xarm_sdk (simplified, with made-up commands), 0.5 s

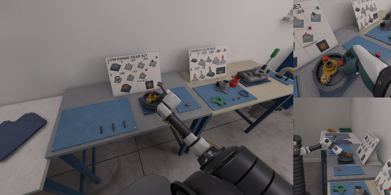R 516 -448 78, 64 20 -75, 29 -96 -1, 8, tips 16 31 125, 15 65 126, 7 44 65, -10 42 58, -21 41 52. Base. Head -33 43. Camera 65 -50 640, 61 -39 -69, -54 -84 0
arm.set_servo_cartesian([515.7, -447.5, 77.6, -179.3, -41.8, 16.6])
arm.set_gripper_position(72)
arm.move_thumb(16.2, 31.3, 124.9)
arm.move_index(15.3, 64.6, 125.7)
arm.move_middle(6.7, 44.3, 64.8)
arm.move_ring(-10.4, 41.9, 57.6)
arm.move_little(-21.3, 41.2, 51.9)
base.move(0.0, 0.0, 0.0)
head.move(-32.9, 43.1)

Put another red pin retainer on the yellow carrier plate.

arm.set_servo_cartesian([514.4, -449.8, 85.0, -179.3, -41.8, 16.1])
arm.set_gripper_position(186)
arm.move_thumb(15.6, 21.9, 124.0)
arm.move_index(15.1, 71.9, 125.4)
arm.move_middle(6.7, 43.9, 69.4)
arm.move_ring(-9.9, 39.4, 61.1)
arm.move_little(-21.4, 40.2, 54.9)
base.move(-0.1, 0.0, 0.0)
